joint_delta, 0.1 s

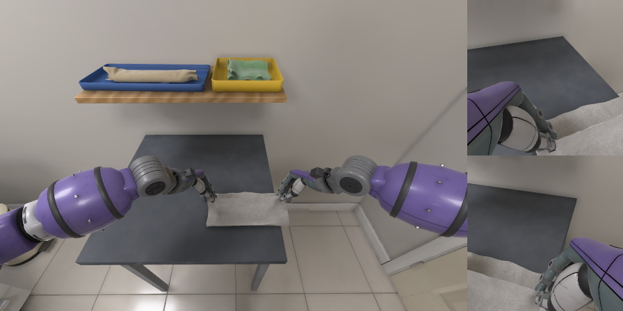R joints 79 61 -79 107 66 -39 58, 475 -154 72, -22 49 -84, 97 5 -23, 0, tips 17 44 123, 22 54 125, 4 49 125, -12 47 122. L joints 69 47 -66 109 50 -53 70, 475 69 72, -21 -49 -85, -97 3 22, 0, tips 16 -42 126, 23 -51 126, 4 -49 126, -13 -47 122. Torso joints 435. Base. Head 0 45. Camera 167 0 560, 71 0 -70, 0 -100 0

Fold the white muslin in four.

R531462476438559470468500t501517492i499490496m500495497 L524471493436560479464500t502472488i496518492m500507495r500500500 B500500500
